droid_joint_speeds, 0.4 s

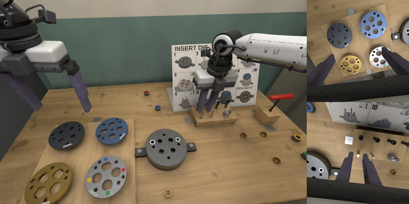R joints 100 29 -108 74 -78 80 -146, 559 -185 92, 0 0 -100, 15 -99 0, 26. L joints 116 55 -97 107 -72 99 -127, 420 260 229, 0 0 -100, 0 -100 0, 128. Torso joints 385. Base. Camera 153 3 501, 73 2 -68, 3 -100 0

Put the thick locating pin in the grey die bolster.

[-0.11, 0.00, -0.03, -0.01, -0.06, -0.10, -0.02, 1.00, 0.00, 0.00, 0.00, 0.00, 0.00, 0.00, 0.00, 0.00, 0.000, 0.000, 0.000, 0.000]
